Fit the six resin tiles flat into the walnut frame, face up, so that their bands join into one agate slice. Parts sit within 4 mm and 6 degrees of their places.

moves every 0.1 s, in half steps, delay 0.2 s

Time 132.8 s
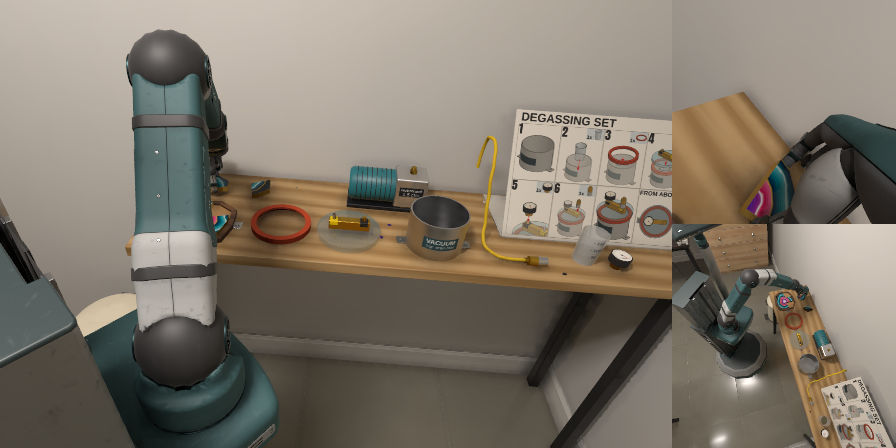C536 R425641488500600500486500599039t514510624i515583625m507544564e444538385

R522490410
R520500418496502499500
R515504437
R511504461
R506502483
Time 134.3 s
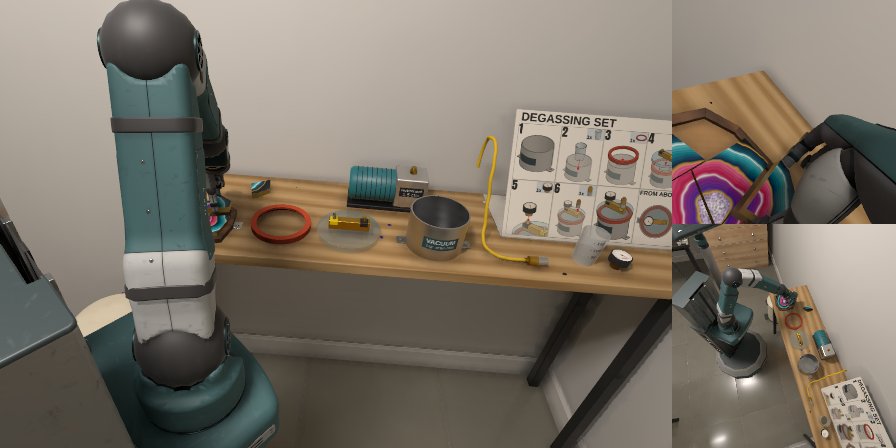C536 R431639462500600497488503599039t514510624i515583625m507545563e447529368

R497506497
R496504494
hold
R498502499498500499500
R499504502494500498500
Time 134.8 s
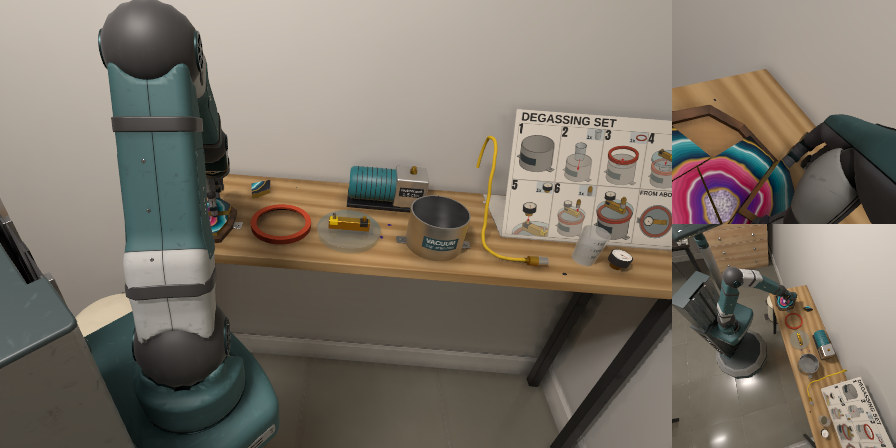C536 R430641461499600498488502599039t514510624i515583625m507545563e447529368

R499506502490498499500t502513499
R499506502490500499500
R501504503490500499500
R501502503
R501502503
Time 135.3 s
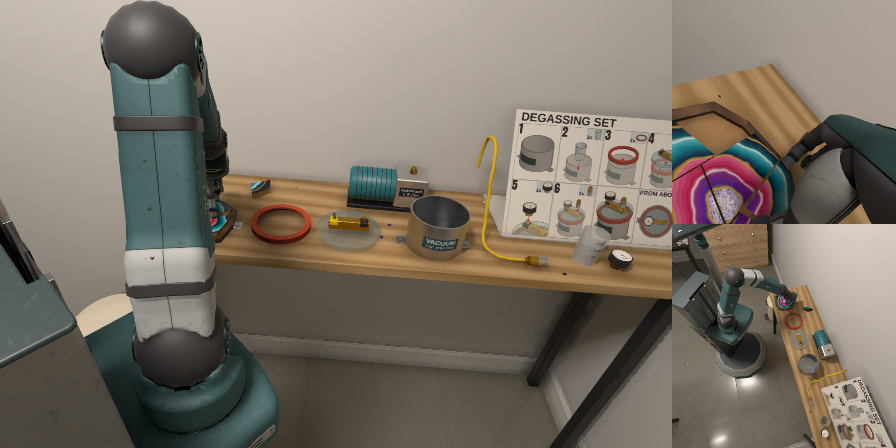C536 R430642461500600491488509599039t515510624i515583625m507545563e446531371

hold
hold
hold
R500500500
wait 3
Rt500508500i501493500
Rt500501500i500499500
Rt500498500i500502500
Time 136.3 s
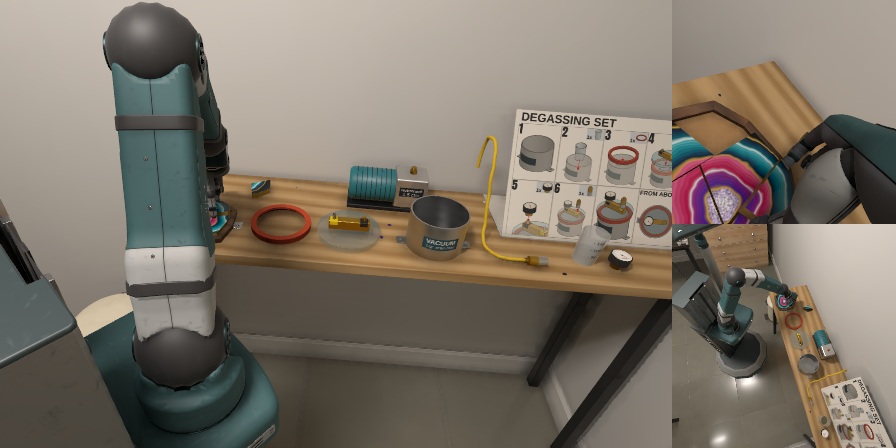C536 R430642462501599489488511599039t516509624i515583625m507545563e446531372

Rt500496500i500504500
Rt500496500i500505500
hold
hold
Ri500503500
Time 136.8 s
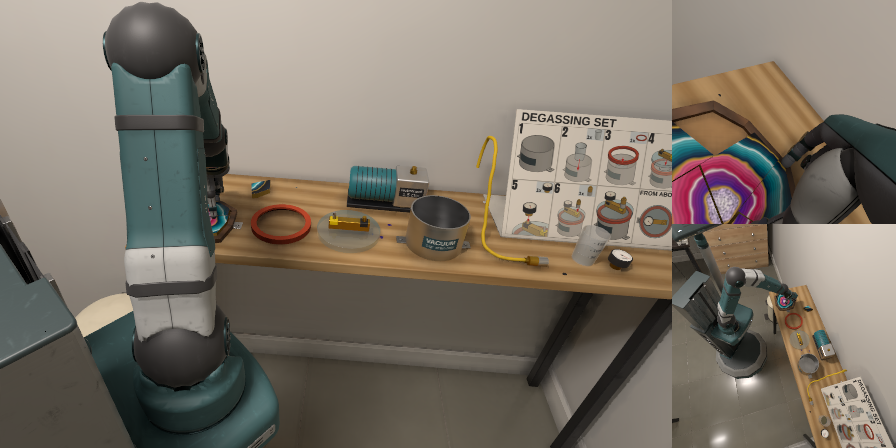C536 R430642462501599489488511599046t515505624i515586625m507545563e446531372

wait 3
R502496501t500499500i500504500m500500502
R502490501m500499506
R503482503i500502500m500500506
R506478506i500499500m500500506
R518480523503500499500m500500505
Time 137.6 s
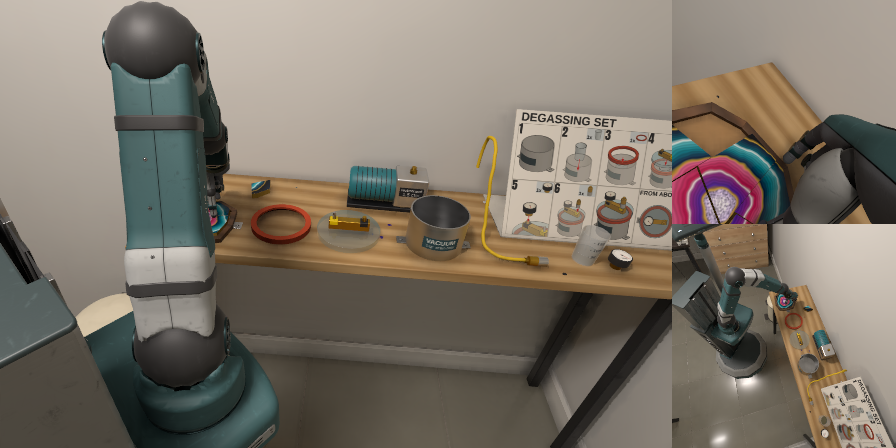C536 R431640462501599489488511599050t515503624i515592625m507544568e446530371

R533486545506500496500m500499504
R549496567509496492500
R559502581513492487500m500500502
R561506580513492487500
R558504573512496489500
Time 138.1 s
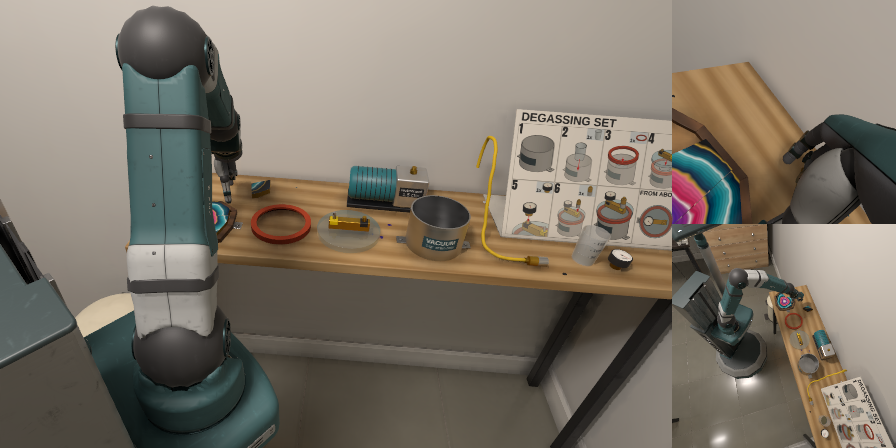C536 R441637476507600496486505599049t515503624i515591625m507543574e449534378

R543502555509498492500
R527502532506498496500
R514500515
hold
hold
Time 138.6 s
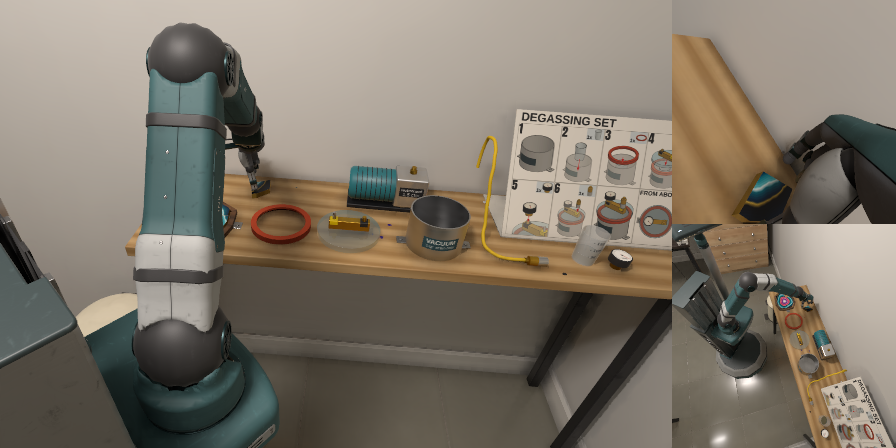C536 R450638489513599502483500599049t515503624i515591625m507544574e451538386

hold
R503504499
R503510499
R500518500
R500524500501498498500
R500524500
